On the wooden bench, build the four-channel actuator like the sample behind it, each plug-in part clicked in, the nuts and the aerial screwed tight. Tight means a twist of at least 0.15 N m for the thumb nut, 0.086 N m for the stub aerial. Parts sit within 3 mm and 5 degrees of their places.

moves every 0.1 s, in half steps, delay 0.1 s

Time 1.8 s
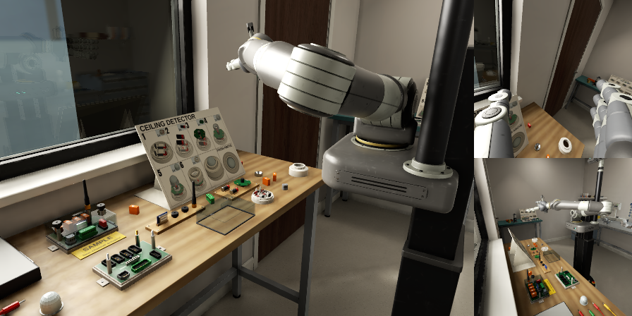C519 R522518562504513599598480499152t500408676i530590678m500590678r470590678e537515397

hold
R500496500
R500484500e500484500
R500468500e500466500
R502456501e500456500
R502448501e502452501
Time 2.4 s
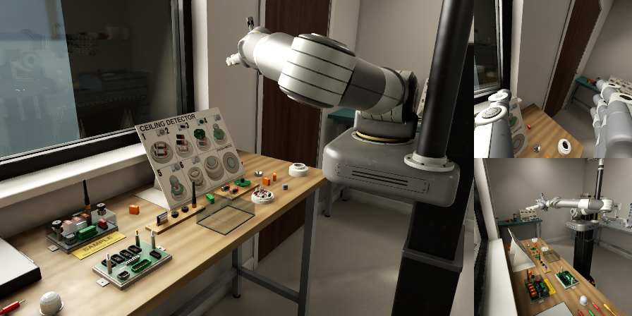C519 R522513562504513599598480499152t500408676i530590678m500590678r470590678e537511397

R500452500e502456501
R500460500e500462500
R500464500e498464499
R500460500e500460500
R502462501e500462500
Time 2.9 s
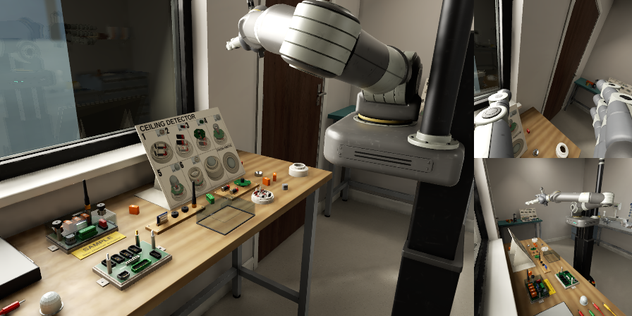C519 R522501562504513599598480499152t500408676i530590678m500590678r470590678e537499397

R502464501e500464500
R500468500e498468499
R500478500e498472499
hold
hold
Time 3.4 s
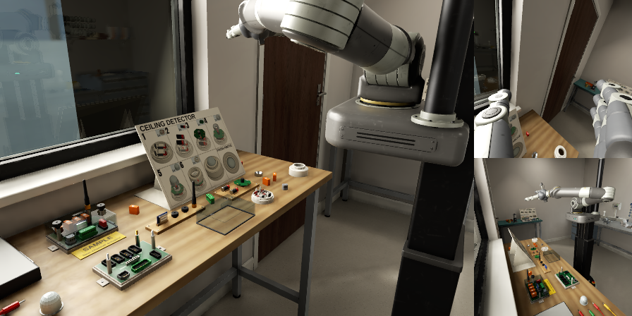C519 R522493562504513599598480499152t500408676i530590678m500590678r470590678e537490397

hold
hold
R500498500
B501500498
B508500487
B518500470
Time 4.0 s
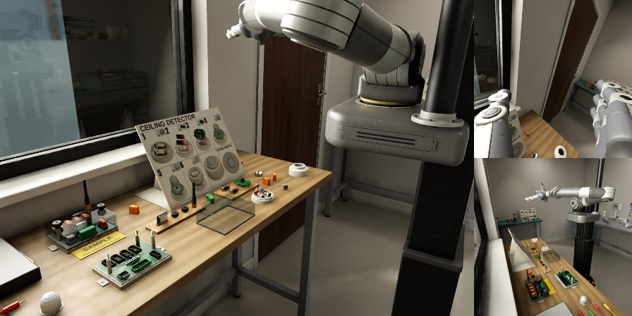C519 R522493562504513599598480498152t500408676i530590678m500590678r470590678e537489397

R496502507 B527499453
R496504509 B534498442
B537498438
B535498442
B530498449
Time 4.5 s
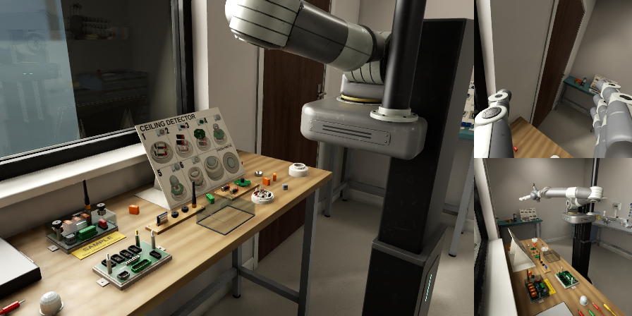C519 R529493586522513597596480481152t500408676i530590678m500590678r470590678e514489420

B522499463
B512500481
R502496494
hold
R499498497
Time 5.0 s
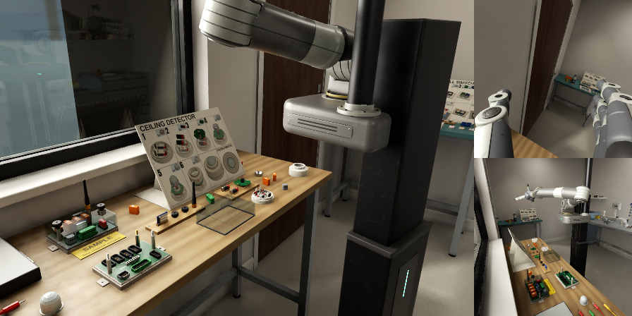C519 R536493601533513593593480470152t500408676i530590678m500590678r470590678e502489438

hold
hold
hold
R500500500497502501500t500501500i500499500m500499500r500499500
R497510512486510507500t500509500i500491500m500491500r500491500e486492524
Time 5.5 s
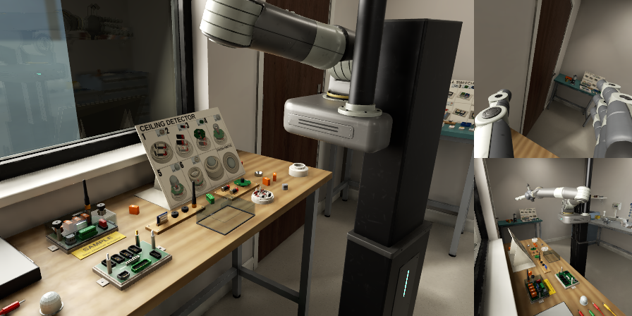C519 R536493600533513594593480470152t500408676i530590678m500590678r470590678e502489437

R491522525473518515500t500512500i500488500m500488500r500488500e475476551
R483534537460526524500t500511499i500489499m500489499r500489499e473442583
R483540544452532533500t500508499i500490499m500490499r500490499
R485544548449534543500t500507500i500489500m500489500r500489500
R487552552451536551500t500507500i500488500m500488500r500488500
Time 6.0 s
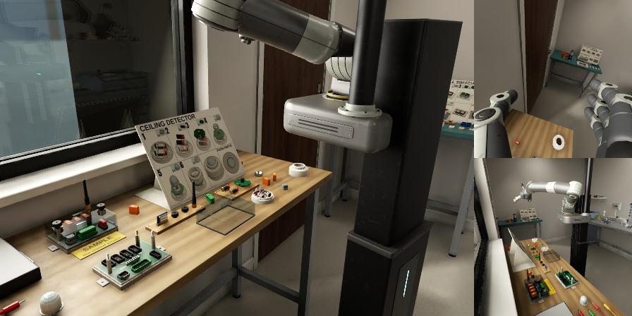C519 R533501607545544578589486457132t500421676i530576678m500576678r470576678e496479455

R487558552456536559500t500507500i500488500m500488500r500488500
R488562550462534564500t500507500i500488500m500488500r500488500
R489568548470536569500t500508499i500488500m500488500r500488500
R489578545478538572500t500508499i500488500m500488500r500488500
R487584544487542573500t500509499i500488500m500488500r500488500
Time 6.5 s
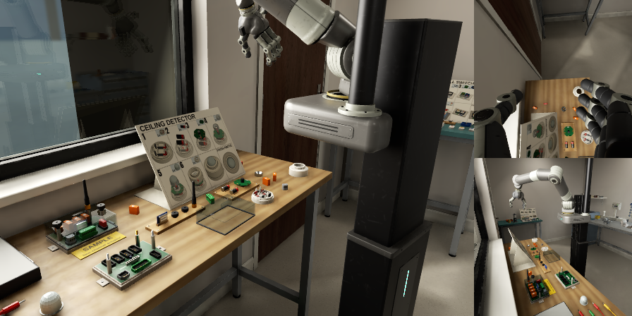C519 R529518619526588539570510429104t500430676i530558678m500558678r470558678e504452494

R488590543495544572500t500510500i500488500m500488500r500488500
R489596538504548570500t500511500i500488500m500488500r500488500
R488600535509550566500t500511500i500488500m500488500r500488500
R491596532511548555500t500511500i500488500m500488500r500488500
R492588526510546546500t500512500i500488500m500488500r500488500e513508545
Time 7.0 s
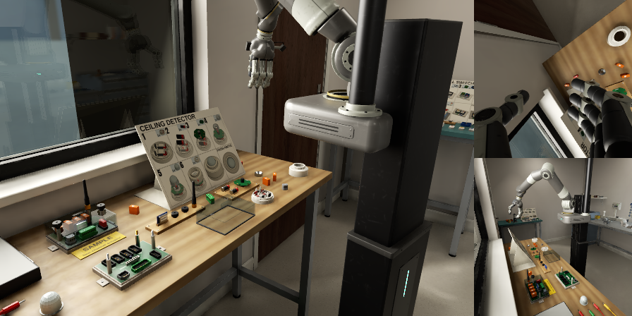C519 R524543631480592535517538409074t500444676i530540678m500540678r470540678e517443517

R493584522511544541500t500512500i500488500m500488500r500488500e501520542
R494580520510542536500t500512500i500488500m500488500r500488500
R495578518510540531500t500512500i500495500m500495500r500495500
R495578518510540528500t500512500i500495500m500495500r500495500
R495580518510542528500t500512500
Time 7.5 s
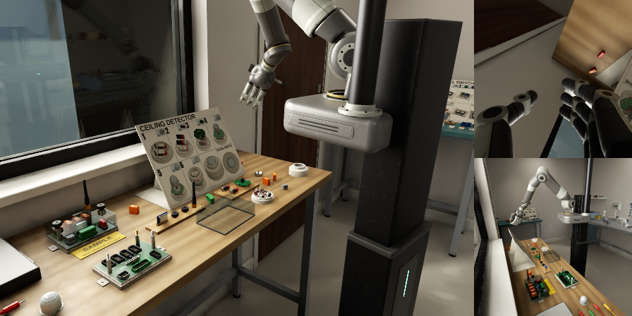C519 R520564639466577554465543417041t500460676i530524678m500524678r470524678e517449529

R493580517510542528500t500512500
R497568512507536522500t500502499i500498499m500498499r500498499
R500550507504524515500t500512496i500493498m500493498r500493498
R502528501503514507500t500505500i500499500m500499500r500499500
R501514498501506503500t500511497i500496499m500496499r500496499
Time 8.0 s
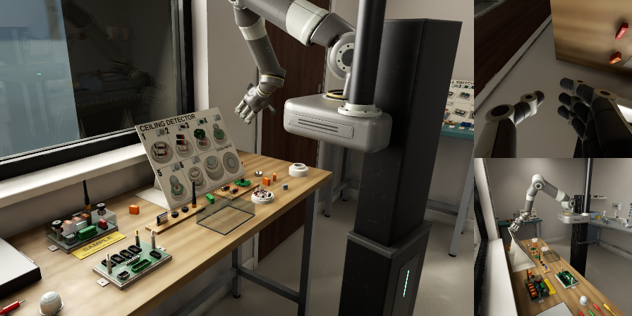C519 R518581645470565570431536437025t500472675i530520677m500520677r470520677e509464536

Rt500498502i500503501m500503501r500503501
Rt500499502r500503501
Rt500497502
R501500498
R499502497498500499500
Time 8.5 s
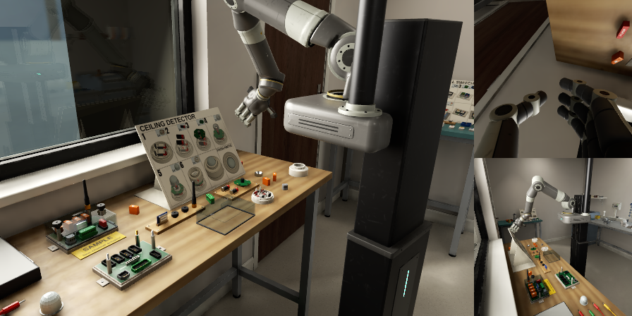C519 R519583645471564571429535439021t500476676i530521678m500521678r470521678e508466536

R493510496487502498500
R484518494472502498500
R486516496471502497500e560452536
R492508497475500498500e565454536
R494504498478500497500e562462534
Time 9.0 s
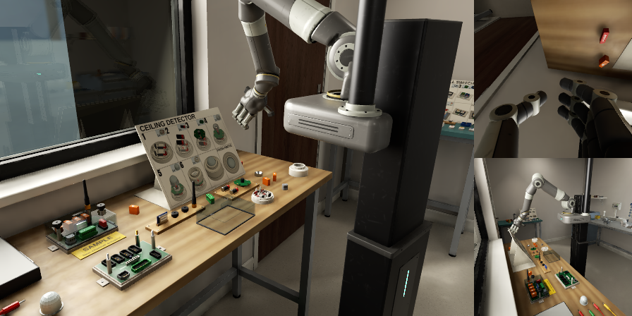C519 R516587643473576559429526435021t500476676i530521678m500521678r470521678e515460540

R494504498478500497500
R493504500479500498500e546480528
R493504500479500498500e527494521
R492508497478500497500
R491512496476502496500
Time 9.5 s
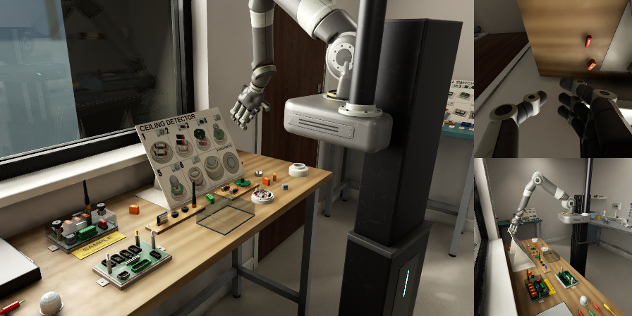C519 R514588643475586543429514431021t500476676i530521678m500521678r470521678e528453547

R486518493475506498500e469534503
R484522492474508499500e458546501
R481522492472506498500e462550506
R481524492472508498500e469552510
R465546484469518503500
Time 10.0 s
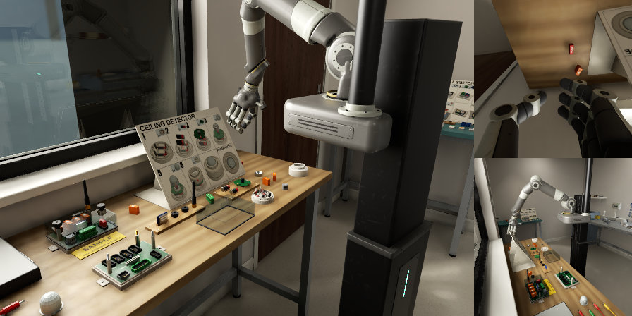C519 R510593640478595522426499433021t500476676i530521678m500521678r470521678e522462549

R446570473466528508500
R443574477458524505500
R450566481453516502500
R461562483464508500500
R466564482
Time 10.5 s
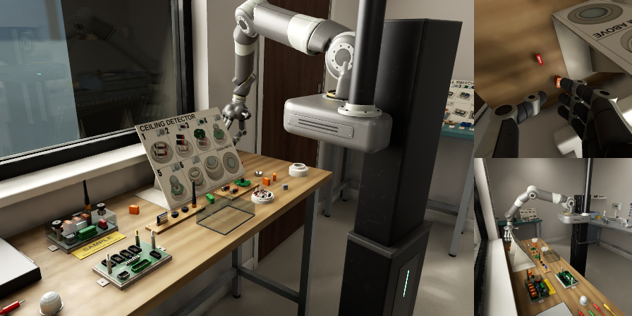C519 R497611634478597490415476453021t500476676i530521678m500521678r470521678e520483559

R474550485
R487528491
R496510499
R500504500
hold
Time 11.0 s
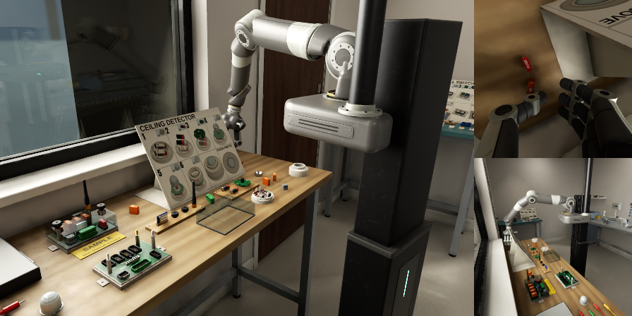C519 R492620631477597487415474454021t500476676i530521678m500521678r470521678e519494562

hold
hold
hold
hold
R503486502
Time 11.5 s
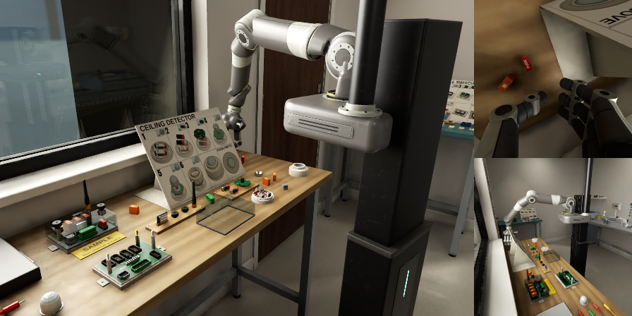C519 R492620631477597487415474454021t500476676i530521678m500521678r470521678e519494562

R508468506
R516438508
R522410510
R528388512
R535384505
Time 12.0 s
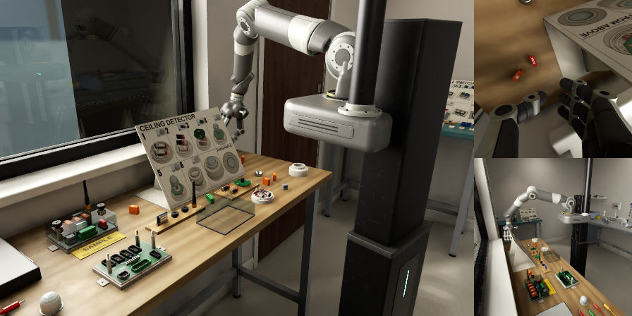C519 R495607633477597488415474454021t500476676i530521678m500521678r470521678e520484561

R547402483
R558428457
R568462427
R573488409
R567502410
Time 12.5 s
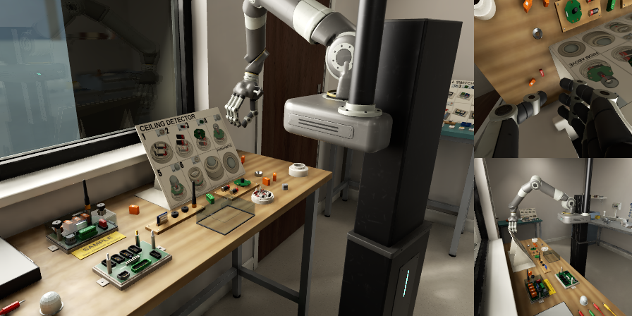C519 R511585622477597488415474454021t500476676i530521678m500521678r470521678e525462552

R557506425
R534520453
R516530480
R504524493
R501510498
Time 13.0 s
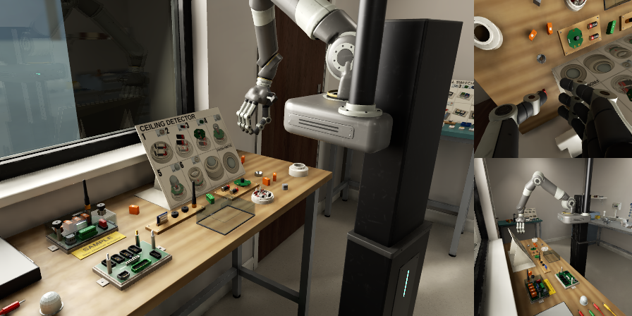C519 R522588608477597488415474454021t500476676i530521678m500521678r470521678e526454546

hold
R500500500
hold
hold
Ri500501500m500501500r500501500
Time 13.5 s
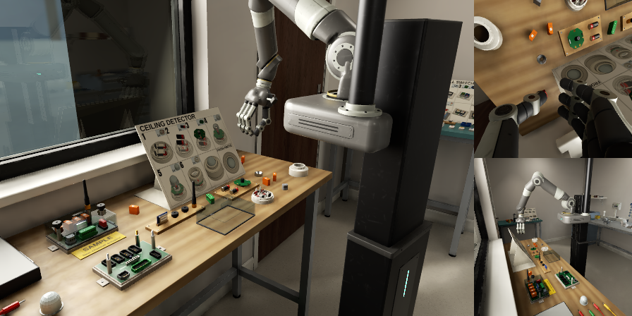C519 R522590608477597487415474454021t500476676i530521678m500521678r470521678e526455546

Rt500490504i500515504m500510504r500515504
Rt500468507i500548505m500533506r500547505
Rt500445504i500578494m500555503r500578494
Rt500444499i500584478m500557497r500584478
Rt500455493i500560474m500541494r500560474
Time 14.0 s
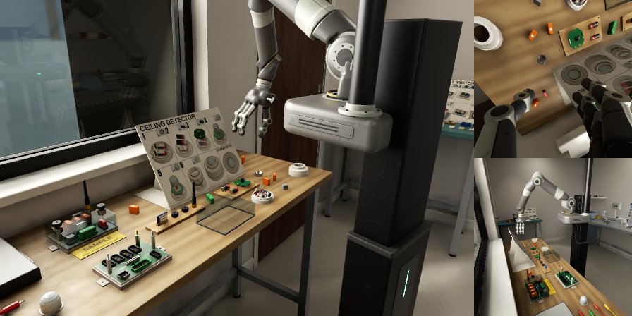C519 R522590608477597487415474454096t500441683i530578682m500561684r470579682e526455546

hold
Ri500513490r500511490
Rr500505496
R499502502500498500500t500502499m500496499r500505496
R493510510503484502500t500511499m500488499
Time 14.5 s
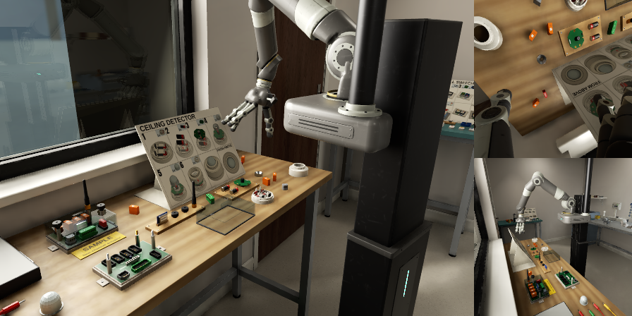C519 R522590608477597487415474454152t500408676i530625657m500590679r470621660e526455546

R487518520508464503500
R484524528515444503500t500510499m500489499
R479526532518430502500t500508500m500488500
R476526529520422499500t500508500m500487500
R478526529520416499500t500507500m500487500
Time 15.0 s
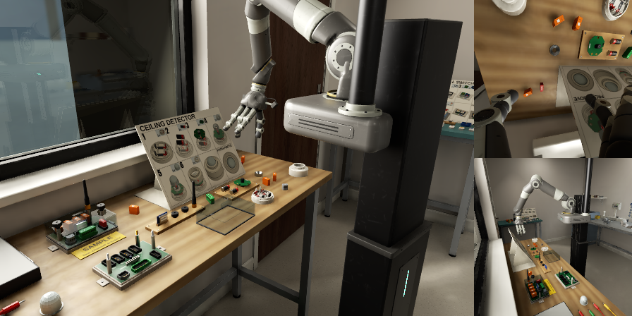C519 R518595614480597488441478422129t500421676i530625657m500574678r470623659e524460550

R479524527520414499500t500507500m500488500
R481522525518414498500t500507499m500487500
R479522524515412496500t500508499m500487500
R481522525513412494500t500509499m500488500
R481522525513412494500t500509500m500488500
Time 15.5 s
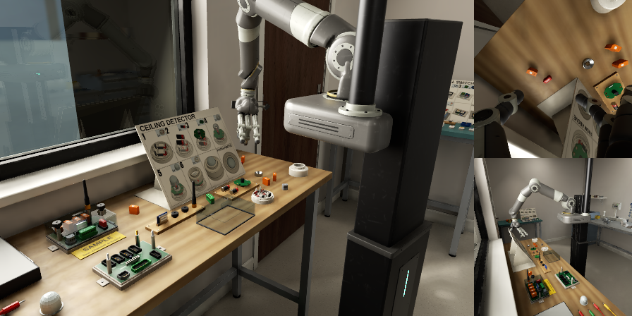C519 R512602622492599492527495404096t500433676i530625657m500552678r470623659e520469552

R483524525512412493500t500510500m500488500
R481526525507414493500t500510500m500488500
R479528527506414492500t500510500m500488500e496534514
R480532530504412493500t500510500m500488500
R479534527502416494500t500512500m500488500
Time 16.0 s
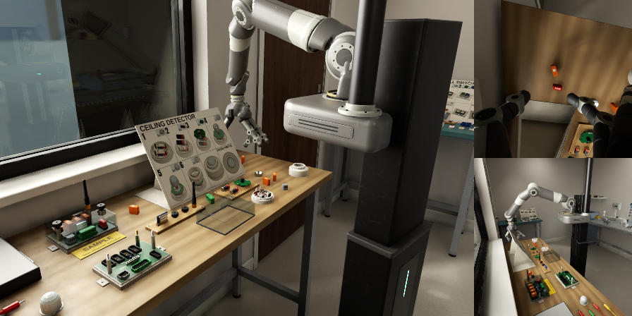C519 R507609630503600498590496457066t500446676i530625657m500535678r470623659e517478555

R484538520501434496500t500512500m500489500
R488538514499454497500t500512500m500495500
R497530508500476500500t500512500m500496500
R499518502t500512500
R500508500t500512500m500498500
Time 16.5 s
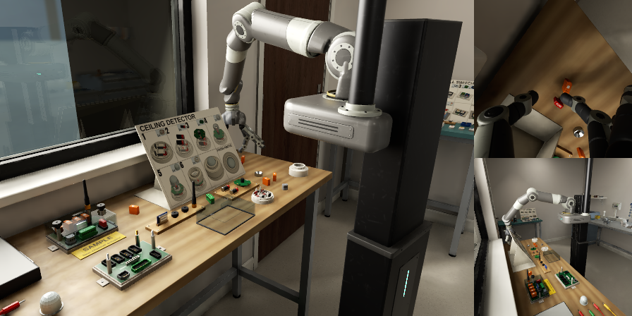C519 R504619634507600499600493502039t500462676i530625657m500524678r470623659e517488559

Rt500512500
R500500500t500503499i500499501m500493498r500501499
R500500500t500512496i500496503m500477492r500498501
Rt500502499i500499500m500497499r500502498
Rt500512497i500498501m500487495r500500499
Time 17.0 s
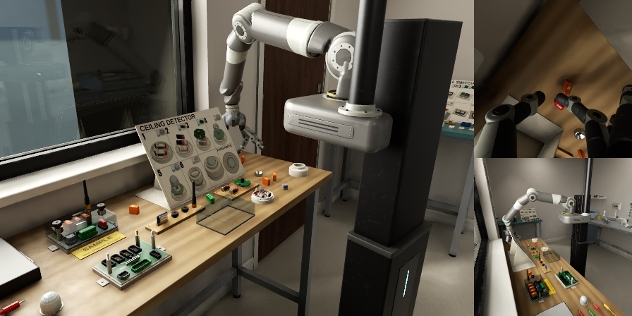C519 R504619634506600499600494502019t500473675i530624658m500515676r470622660e517489559

Rt500499502i500503498m500513504r500503497
R500492500r500503497
R500480500500498500500t500493502m500516504r500506494
R502470501500486500500t500490501m500513502
R507466500500470500500
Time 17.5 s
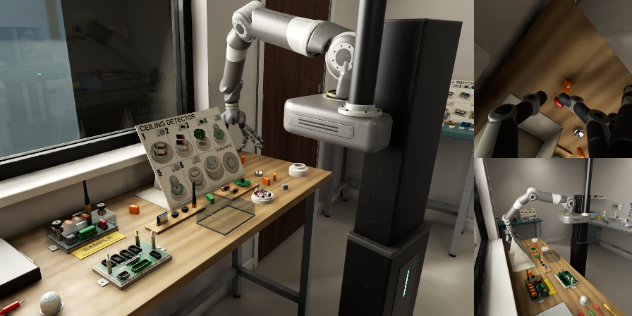C519 R504617634506600500600494502021t500476675i530625657m500520677r470618663e517487559

R516474501499444502500
R523486506498422503500
R527496506499412502500t500499500e537472520
R526502505499408502500m500501500
R524506504499408502500
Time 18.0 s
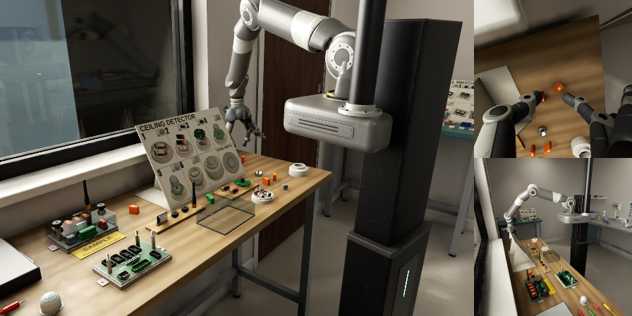C519 R509612635504600502577496563037t500468676i530625657m500529678r470619662e523479560

R522514503500412500500
R515520503502428501500e517502514
R509526501500448500500e498516506
R504524501500472500500e490518501
R500518500e489514498
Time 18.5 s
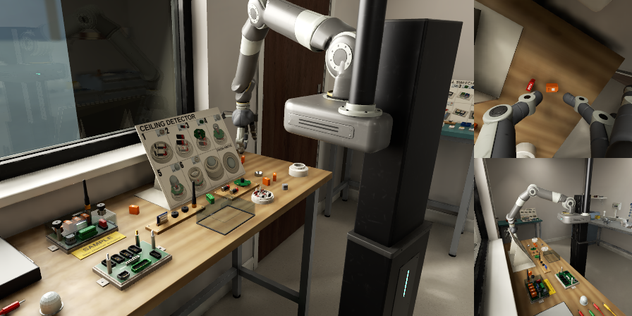C519 R513616636501600504524496597038t500468676i530625657m500529678r470619662e529478565

R501510498
hold
R500500500
hold
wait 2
R500514500
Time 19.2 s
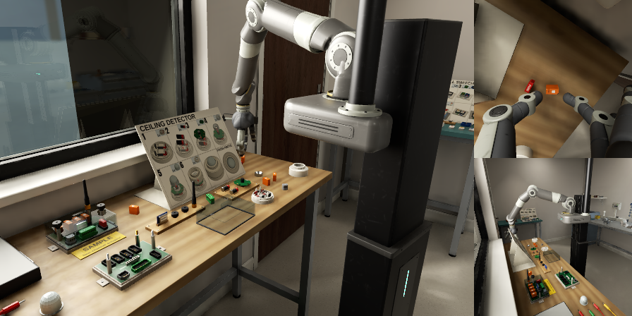C519 R513619636501600504520496598038t500468676i530625657m500529678r470619662e528480565

R500528500
R500532500
R499528502
R498522499
R499516497t500504500m500496500
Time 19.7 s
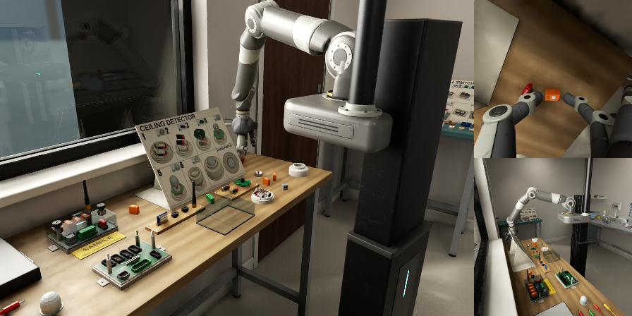C519 R513626636501600504520496598038t500468676i530625657m500529678r470619662e527485566

R500508500t500505500m500495500
R500504500m500495500
Rt500505500m500495500
Rt500504500m500495500
Rt500504500m500495500
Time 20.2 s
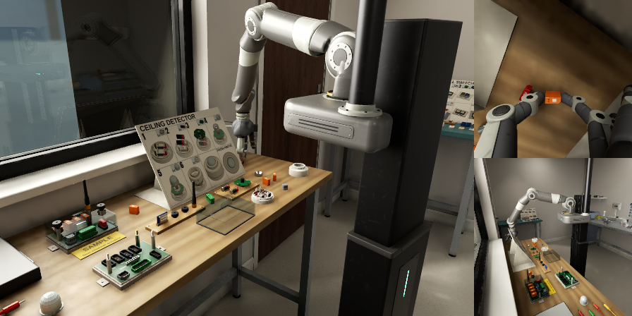C519 R513628636501600504520496598027t500473676i530625657m500524678r470619662e527487567

Rt500506498i500499501m500490496r500505495
Rt500519493i500496503m500471487r500502498
Rt500530486i500493506m500455474r500499501
Rt500534483i500493506m500452470r500495504
Rt500534483i500492506m500451470r500494504
Ri500492506r500494504
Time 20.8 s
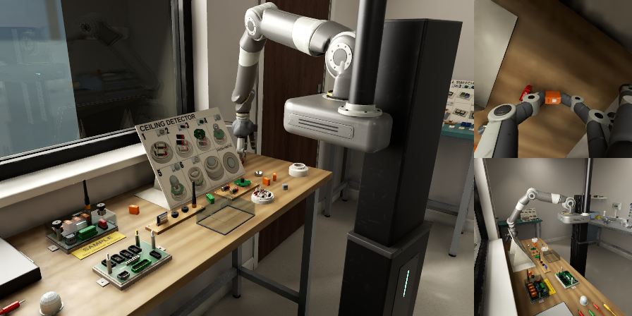C519 R513628636501600504520496598022t500476675i530619662m500521677r470616664e527487567

Ri500492506r500494504
R500498500i500492505r500492505
R500488500i500492505
R500468500
R501432498504496501500i500494504r500496502
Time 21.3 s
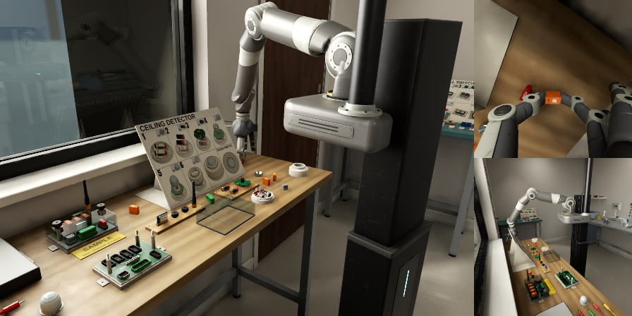C519 R513627636501600504520496598022t500476675i530608670m500521677r470606671e527486566

R501400496508494503500
R498378492513492506500i500496502r500496502
R498374489517490507500i500499500r500496502
R495376482522490510500
R492380476525490512500i500499500r500497501
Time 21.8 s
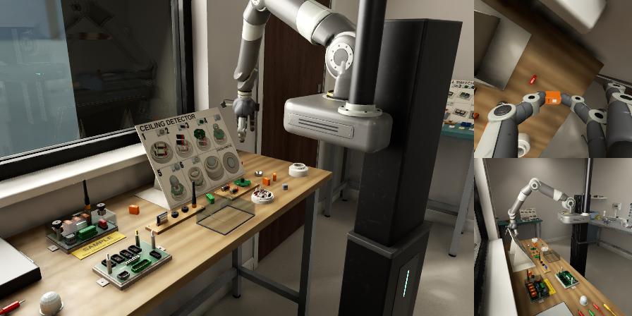C519 R512600635496599515515486598022t500477675i530600674m500521677r470600674e530462556

R490382464527488513500i500497501
R485390454527488513500i500496502r500498501
R475410433523488513500i500496502r500497501
R465432412518486512500
R456464396514486512500
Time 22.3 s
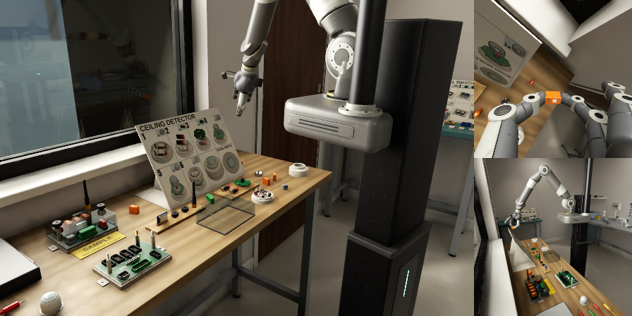C519 R508569624481591538507463593022t500477675i530597675m500521677r470596676e545433536

R453490387509486511500
R451502383505484511500
R450502385502482508500
R451502383497482505500
R451502383492482502500
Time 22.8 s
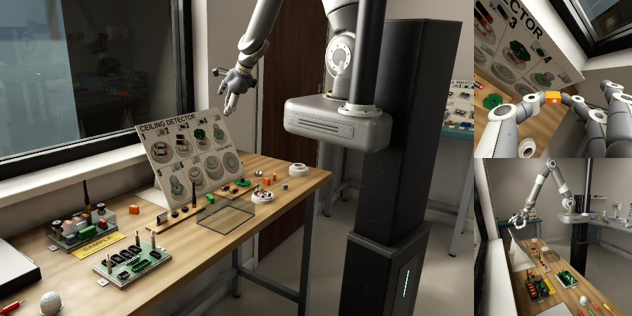C519 R495564593466584542498455589022t500477675i530596676m500521677r470594676e556423524

R453500391489482498500
R454500397488482497500
R456500403489484495500
R459500407489486495500
R457498402489484495500
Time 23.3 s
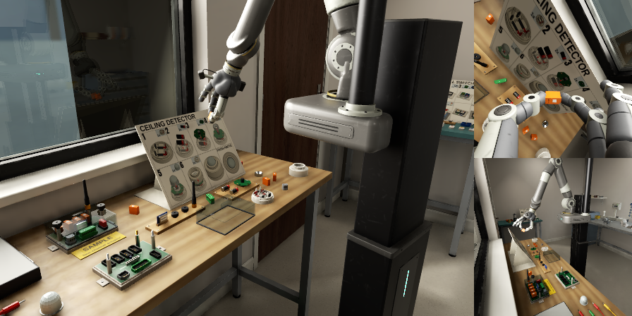C519 R483564563462588529483462591022t500477675i530596676m500521677r470594676e552420512

R455498395491482496500
R450500387492482497500
R450500385494482501500
R451500383495482504500
R453498384494482506500
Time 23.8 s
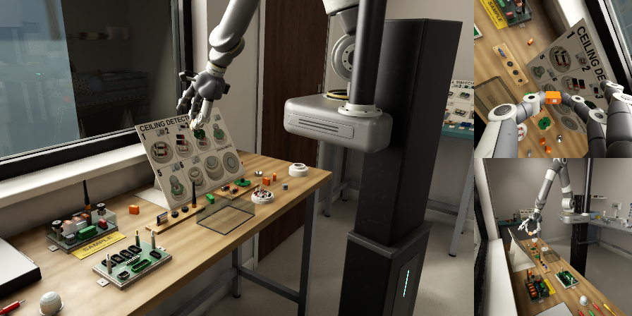C519 R470565533461590516467470590022t500477675i530596676m500521677r470594676e547420499

R451498383493480503500
R448498383494482501500
R449498386494482501500
R455498398496484499500
R464498411496486495500
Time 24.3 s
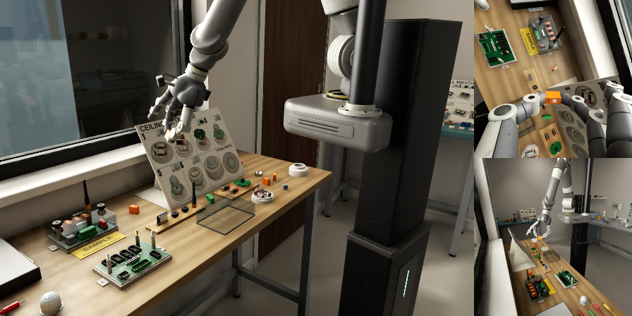C519 R456564501457590505453473584022t500477675i530596676m500521677r470594676e542421488

R462498412497488493500
R460498408498488492500
R457500406498488489500
R453500398500486486500
R451504390501486481500e464544421
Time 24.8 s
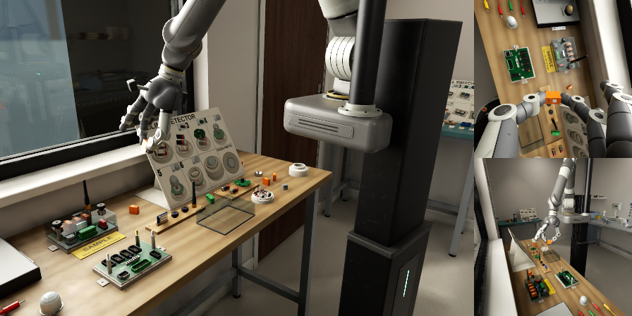C519 R447564478463593499443478579022t500477675i530596676m500521677r470594676e536426472

R452522388503488481500e454558414
R455546398505488482500e443570423
R464578421506488480500
R473594446507488478500
R486564474504492486500
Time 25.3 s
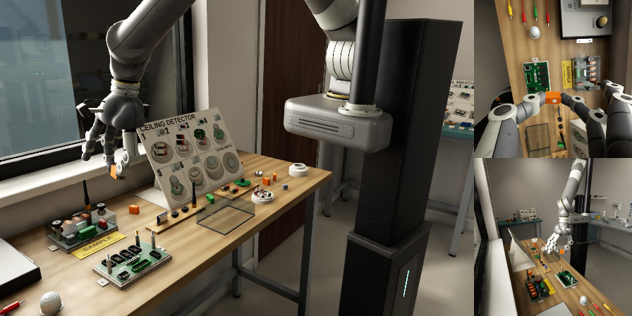C519 R434572449480598498430487571022t500477675i530596676m500521677r470594676e522443451

R496522495
R503498502
hold
hold
hold
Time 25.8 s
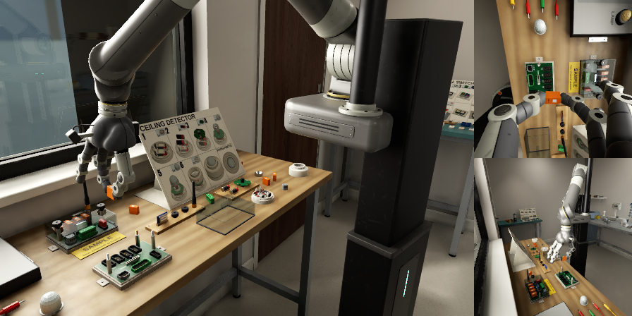C519 R432583444489599500426491567022t500477675i530596676m500521677r470594676e516451448

R500498500
hold
hold
hold
R494554491503496492500
